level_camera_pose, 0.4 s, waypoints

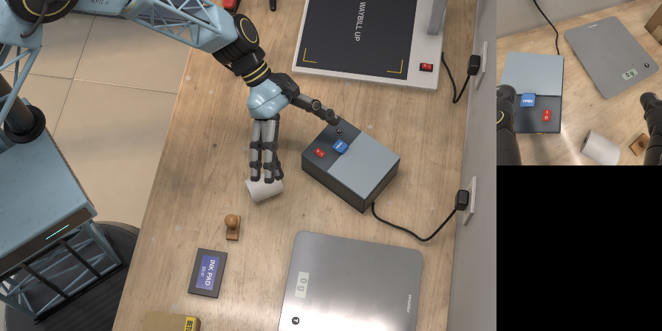R 1 1358 662, 50 67 -56, -68 -10 -72, 152, tips 0 -93 176, 30 125 157, 0 90 178, -30 125 157. Camera 1582, -8 91 41, 100 9 0
R500839415550567444432490428152t500500500i500500500m500500500r500500500

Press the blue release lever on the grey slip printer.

R504846432555565448432500427152
